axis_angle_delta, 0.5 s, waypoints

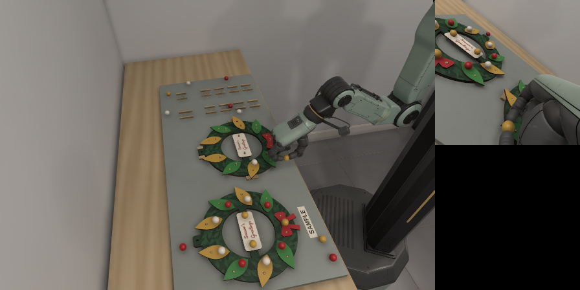R 404 256 923, 1 2 -100, 88 48 2, 6, tips 22 38 128, 24 73 130, 8 54 76, -14 52 68. Base. Camera 410 901 1636, 23 -65 -72, -95 -30 -3

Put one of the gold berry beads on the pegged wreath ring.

position: 5.8 -9.1 -0.5; rotation: -0.71 -0.61 -0.35 0.5; gripper: 0.0; thumb: 0.0 0.3 -0.1; index: 0.0 -0.2 -0.1; middle: 0.0 0.0 0.0; ring: 0.0 0.0 0.0
base: 0.0 0.0 0.0
